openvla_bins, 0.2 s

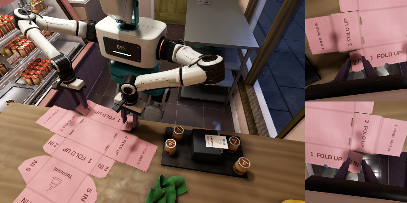R -378 17 972, 7 71 70, -91 -23 33, 45. L -113 104 895, -10 65 75, -91 -36 20, 44. Base. Camera 767, 1 -69 -73

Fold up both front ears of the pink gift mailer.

122 132 137 128 128 128 89 134 136 133 128 128 128 87 128 128 128
